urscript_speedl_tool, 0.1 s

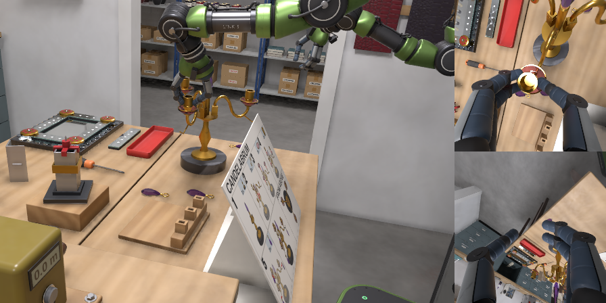R 288 287 1530, -36 91 19, 43 35 -83, 38, tips 0 -28 146, 12 27 146, -12 27 146. L -77 346 1149, -15 90 40, 98 19 -5, 20, tips 0 19 145, 12 -20 147, -12 -18 146. Base. Camera 602, 3 39 92, 100 -9 0

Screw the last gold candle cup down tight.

speedl(in_tool([-0.002, -0.002, 0.003, 0.00, 0.00, 0.00]), a=5) # right
rq_move(179) # right
set_thumb([0.000, 0.000, 0.000]) # right
set_index([0.000, 0.000, 0.000]) # right
set_middle([0.000, 0.000, 0.000]) # right
speedl(in_tool([0.000, 0.000, 0.000, 0.14, -0.04, -0.51]), a=5) # left
rq_move(244) # left
set_thumb([0.000, 0.040, 0.010]) # left
set_index([0.000, -0.040, 0.010]) # left
set_middle([0.000, -0.030, 0.010]) # left
set_base([0.000, 0.000, 0.00])
